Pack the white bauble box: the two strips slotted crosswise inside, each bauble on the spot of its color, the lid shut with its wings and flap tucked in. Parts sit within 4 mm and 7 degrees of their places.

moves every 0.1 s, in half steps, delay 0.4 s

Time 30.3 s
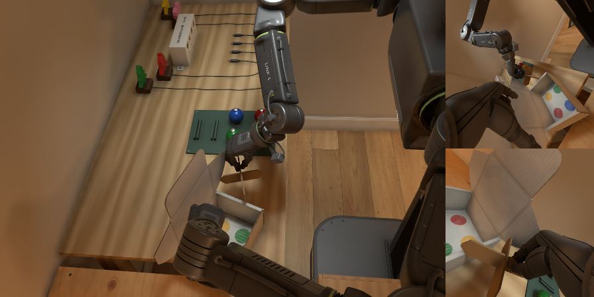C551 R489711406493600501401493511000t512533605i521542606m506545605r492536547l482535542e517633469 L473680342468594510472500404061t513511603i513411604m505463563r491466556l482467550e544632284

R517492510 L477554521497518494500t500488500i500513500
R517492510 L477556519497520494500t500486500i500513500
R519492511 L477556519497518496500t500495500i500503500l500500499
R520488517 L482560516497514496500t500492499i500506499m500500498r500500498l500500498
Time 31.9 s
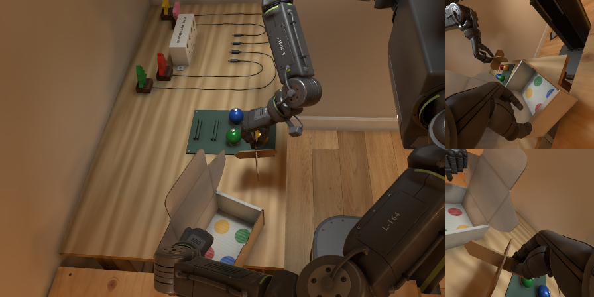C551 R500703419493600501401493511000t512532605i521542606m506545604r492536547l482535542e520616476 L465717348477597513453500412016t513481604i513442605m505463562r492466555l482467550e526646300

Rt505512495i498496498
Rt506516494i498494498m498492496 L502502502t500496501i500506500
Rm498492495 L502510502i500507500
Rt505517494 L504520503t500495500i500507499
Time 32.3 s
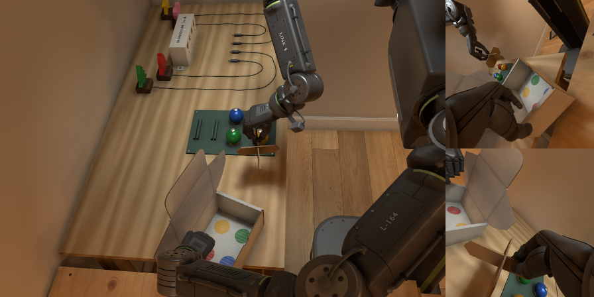C551 R500703420493600501401493511000t513532605i521542606m506545604r492536547l482535542e520614476 L465719348477596512453500412018t512482604i512439606m505463562r492466556l482467550e526647300

Ri497493497m500493496 L504528503498500500500t500494500i501507500
L502530502t500494500i501506500
L502530502i501505500
L502524502t500494500i501506500
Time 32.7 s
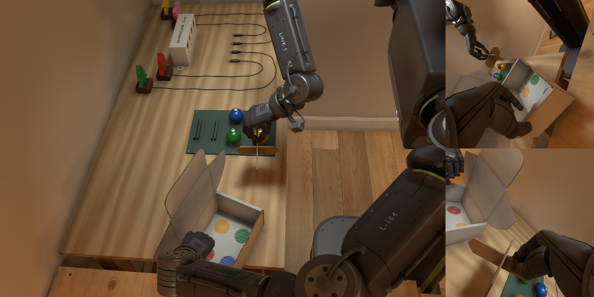C551 R500703420493600501401493511000t513532605i521543606m504544604r492536547l482535542e520614476 L465720348477596512453500412012t513478605i512445606m505463562r492466556l482467550e525648301

Lt500494500i500506500
Lt500494500i500501500
Lt501495498i501506498r500500499
L509500509500498500500t501490496i502512495m500500498r500500498l500500498
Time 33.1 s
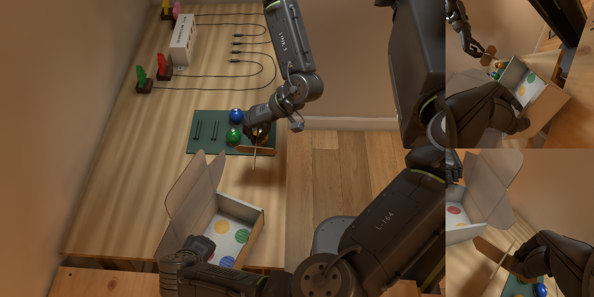C551 R500703420493600501401493511000t514533605i520544606m506544604r492536547l482535542e520615476 L465725348477597512453500412003t513472605i514451606m505463562r492466556l482467550e525650303

L519498521500492500500t502484493i503516492m500500497r500500497l501500498
L530498534500486500500t502481493i502513494
L539498544500482500500m500500497r500500498l501499498
Rt503516494i498491497 L543498552500480500500t502483494m500500497r500500498
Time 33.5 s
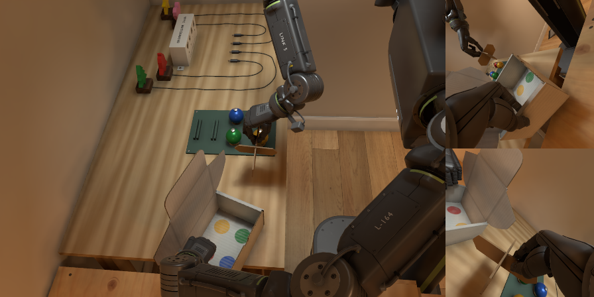C551 R500703420493600501401493511000t514533605i520544606m506544604r492536547l482535542e520615476 L465726348477597512453500412001t512473605i514455606m505463561r492466555l482467549e525651303

L543496556500480500500i503514494r500500498l500500498
L542496560502480500500e508488489
L540496560502480500500m500500497r500500498l500500498
L538498560502480500500
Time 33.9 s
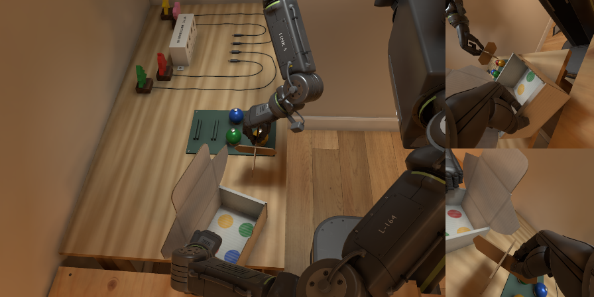C551 R500703420493600501401493511000t514533605i520544606m506544604r492536547l482535542e520615476 L470726354476597509461499408000t512471605i513454606m505463558r492466552l482466547e527650299

L536498559500480500500
L534498561500478500500i500515493m500500498r500499498l500499498
L534498563500478500500
L532498563500480500500e478484517
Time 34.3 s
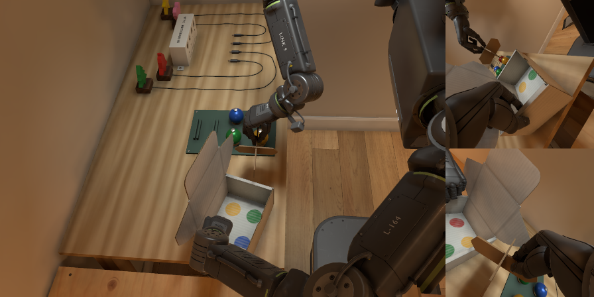C551 R500703420493600501401493511000t513533605i521543606m506544604r492536547l482535542e520614476 L476726363475597507471499404000t513470605i516454606m505463555r492466550l482466545e529648298

L528498558502482500500e475484521
L522496547502486500500t503484495m500499499r500499499l500499499
L516496530
Lt505484494
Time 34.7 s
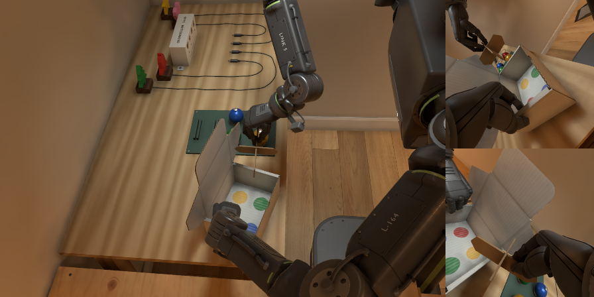C551 R500703420493600501401493511000t513533605i521543606m506544604r492536547l482535542e520615476 L481726372475597504483499401000t512470604i517454606m505463553r492466548l482466543e527646299

hold
hold
hold
L502500502498494500500
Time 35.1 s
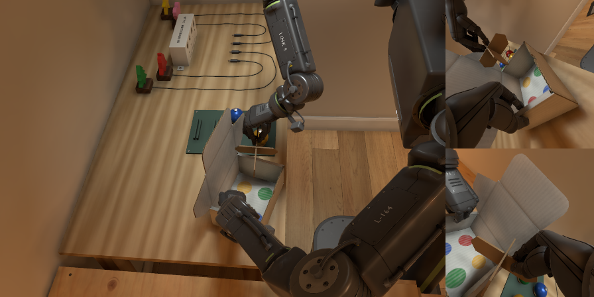C551 R500703420493600501401493511000t513533605i521543606m506544604r492536547l482535542e520615476 L484726378474597503489500401000t512470605i517454605m505462552r492465547l482465543e524644301

L502500502498488500500
L502500502498482500500
Rt502516493m499494497 L502498502500478502500t506484494r499499499
L502498502500476500500
L502498502500476500500e500500500
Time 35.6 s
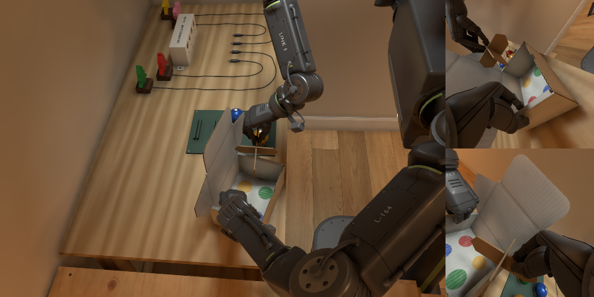C551 R500703420493600501401493511000t513533605i521543606m506544604r492536547l482535542e520615476 L484726378474597502490500400000t513470605i517454606m505462552r492465547l482465543e524643301

L501498504500476500500
L501498504500474500500
L501498504500476500500t508484494
L502498502500478502500
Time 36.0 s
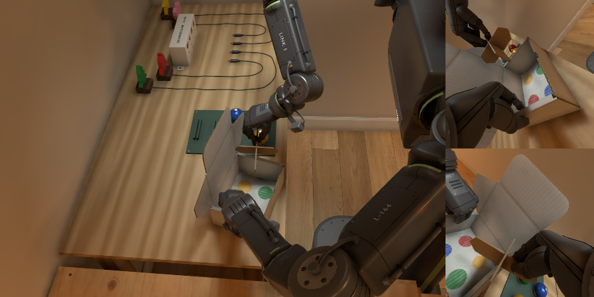C551 R500703420493600501401493511000t513533605i521543606m506544604r492536547l482535542e520615476 L483726378474597499502499400000t512470605i517454605m505462552r491464547l482465542e524643301

hold
hold
hold
hold
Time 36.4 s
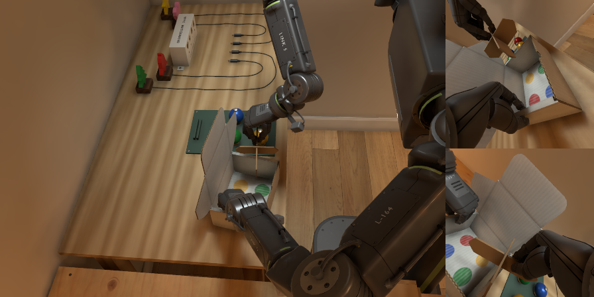C551 R500703420493600501401493511000t513533604i521543606m506544604r492536547l482535542e520615476 L483726378475597495517499401000t513470605i517454605m505462552r491464547l481465542e526645300

hold
hold
hold
hold
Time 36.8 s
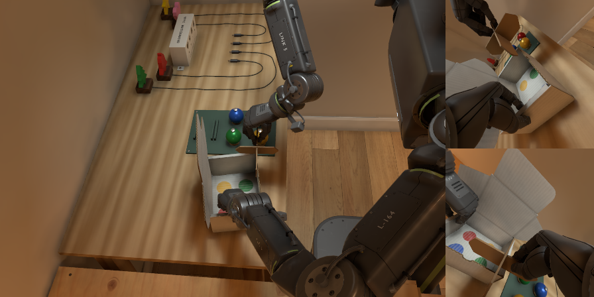C551 R500703420493600501401493511000t513533604i521543606m506544604r492536547l482535542e520615476 L483726378474597494520499402000t516471605i517454606m505462552r491464547l481465542e526647300

L502498502
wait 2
L502498502500504500500
L500498502500508500500
L500500502500512500500
L500500502500516500500e480474513
L500500502500518500500
L498498500500518500500
Rt503516494i498493498 L498498500500516500500
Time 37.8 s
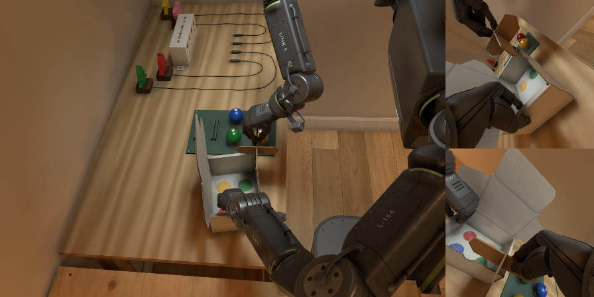C551 R500703420493600501401493511000t513533604i521543606m506544604r492536547l482535542e520615476 L483726378474597495516500401000t516471605i517454606m505462552r491464547l481465542e526646300

L498498500500514500500
hold
hold
hold
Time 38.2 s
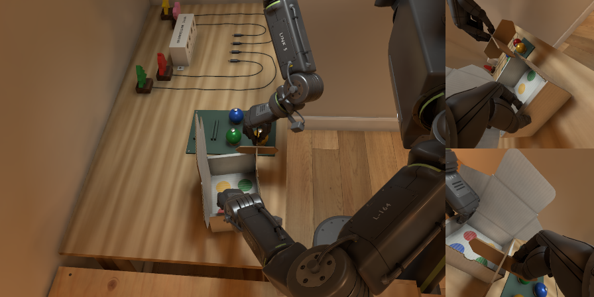C551 R500703420493600501401493511000t513533604i521543606m506544604r492536547l482535542e520615476 L482726378474597498505500400000t517470605i517454606m505462552r491464547l481465542e523641302

Lt502484494
hold
hold
L498500502500504500500
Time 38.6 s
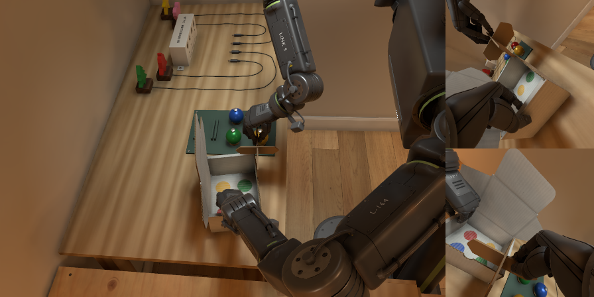C551 R500703420493600501401493511000t513532605i521542606m506544604r492536547l482535542e520615476 L482726378474597499503500400000t517470605i517453606m505462552r491464547l481465542e522640303

L494500501500508500500
L488500500500512500500
L484498502500514500500
L480498501500516500500
L480498501500516500500
L484500500500516500500
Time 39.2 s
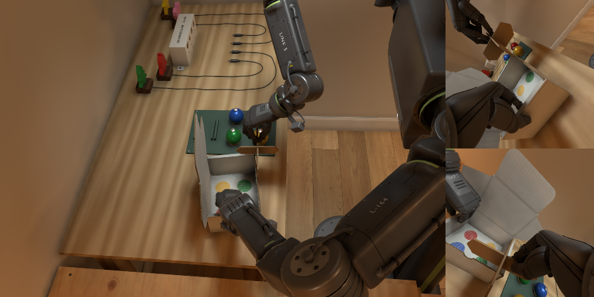C551 R501703420493600501401493511000t513532605i521542606m506544604r492536547l482535542e520615476 L481726378474597500499500400000t517470605i517453606m505462552r491464547l481465542e521639304

L486498500500512500500
L492498501500508500500
hold
hold
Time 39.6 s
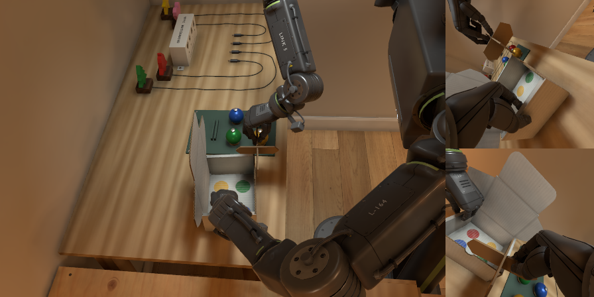C551 R500703420493600501401493511000t513532605i521542606m506544604r492536547l482535542e520615476 L477726378474597502490500401000t517470605i517453606m505462552r491464547l481465542e521643304

hold
hold
Lt500492498i499509497
Rt504517493i498495498 Lt501500500i500501500
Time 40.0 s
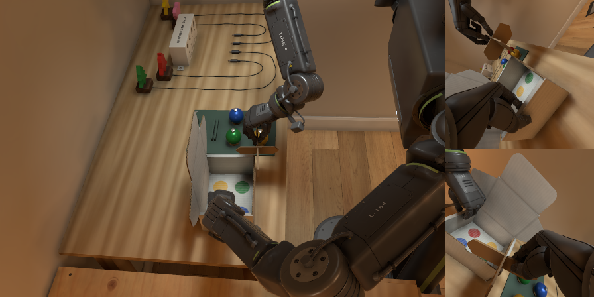C551 R500703420493600501401493511000t513532605i521542606m506544604r492536547l482535542e520615476 L476726378475597503487500401000t517470605i517453606m505462552r491464547l481465542e521644305

Lt500501500i500499500
Lt501502500i501499500
Lt500502500i500498500
Lt500503500i500498500
Lt499508499i499491499m500501504r500501503l500501503
Lt497512499i498486499m500500505
Lt497511500i497486500m500500505r500502506l501502505
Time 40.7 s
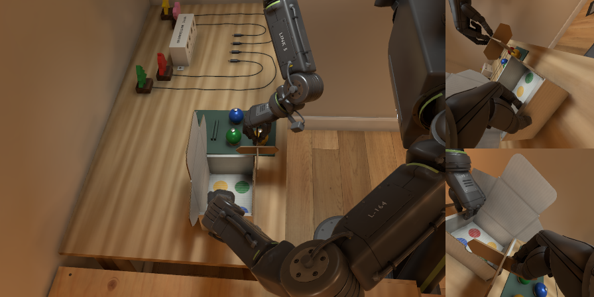C551 R500703420493600501401493511000t513532605i521542606m506544604r492536547l482535542e520615476 L476726378475597503487500401004t517473605i517451606m505462552r491464547l481465542e521644305

Lt497507500i497491500m500500505r500500503l500501502
Lm500500504r500500503l501502503
Lm500501504r500500502l501501502
Ll501501502
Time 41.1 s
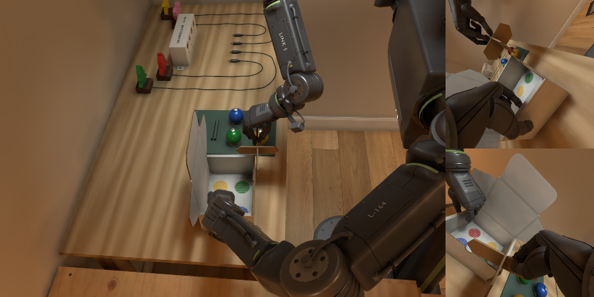C551 R500703420493600501401493511000t513532605i521542606m506544604r492536547l482535542e520615476 L476726378475597503487500401020t515483604i515439605m505463557r491465550l481466546e521644305

Lr500500502
Ll500500501
Lr500500501
L502490502
L502474502r500501501
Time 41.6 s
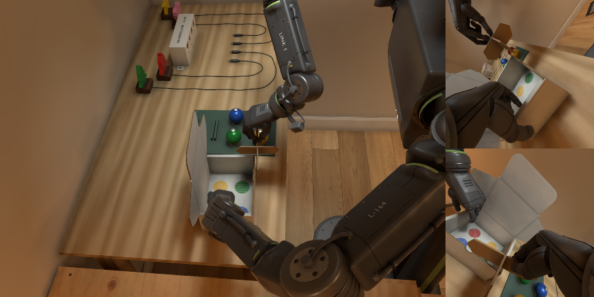C551 R500703420493600501401493511000t513532605i521542606m506544604r492536547l482535542e520615476 L476726378475597503487500401024t513486604i513435605m505464562r491466555l482468550e521644305

R500498500498500500500 L501452496e504468488
R496498499496502497500m499493496 L502432488
R486498496495502493500 L502416472
R477498493491504491500 L500402454
R467498489489506488500 L498396437500502502500
R462500483489506490500 L496396427500504502500
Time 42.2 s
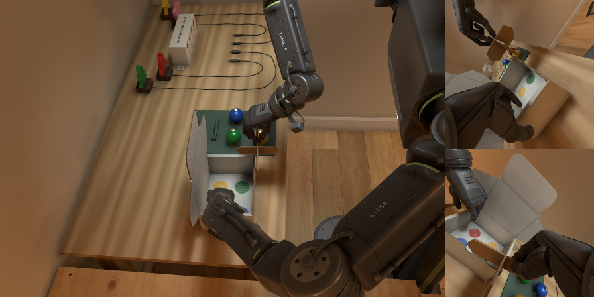C551 R500703420493600501401493511000t513532605i521542606m506544604r492536547l482535542e520615477 L476720378474597503487500401024t513486604i513435605m505464562r491466556l482468550e522640303

R459500478489504492500e497506492 L491402420501506504500
R459502472490502497500 L485410415501508506500
R458502468490500499500 L482416413501510508500
R458502466492500499500e493532495 L480420410501510508500
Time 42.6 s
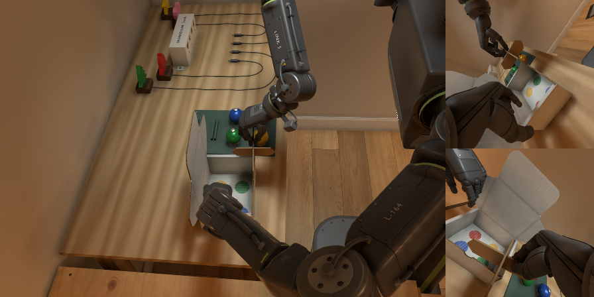C551 R496703418498600497401499513000t513532605i521542606m506544604r492536547l482535542e520615478 L476706370474596503487500401024t513486604i513435605m505464562r491466556l482468550e529634295

R458504466492500501500e492548497 L480422412501512508500e534482474
R458508466492500501500e492560499 L481424417501510508500e529482482
R464518471e493564495 L485438433501510506500
R471530476e494572497 L492460457
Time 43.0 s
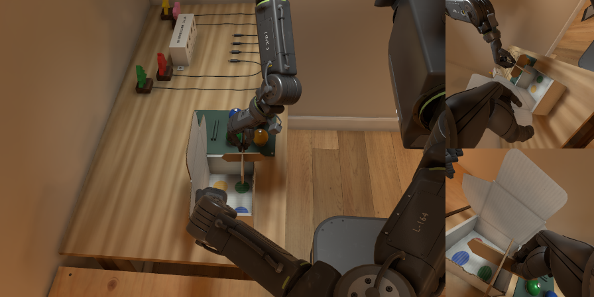C551 R489703414501600491401502515000t513532605i521542606m506544604r492536547l482535542e519617476 L473692357471595505483500402024t513486604i513435605m505464562r491466556l482468550e537631288

R482532483498500502500e496566497 L497480479e500500498
R491524491 Le496496503
R498512498 L502496500
Rt505517493i499496498
